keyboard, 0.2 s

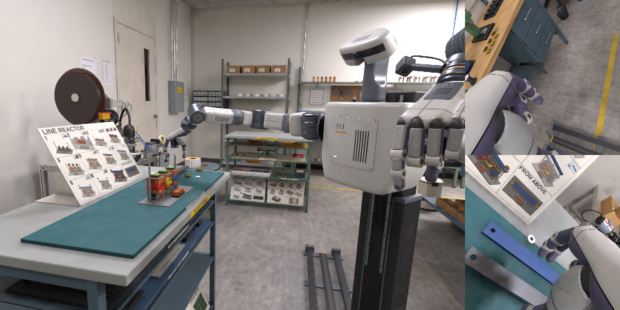R -262 244 1336, 2 99 12, -98 0 22, 66, tips 15 6 124, 23 87 126, 7 87 125, -10 40 66, -21 39 59. L 267 99 406, 0 100 0, 87 0 50, 45, tips 15 -6 124, 15 -88 126, 7 -44 74, -10 -40 66, -21 -39 60. Base. Camera 1223, 0 18 98, 100 -2 0

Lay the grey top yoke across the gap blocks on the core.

R> d2 f25
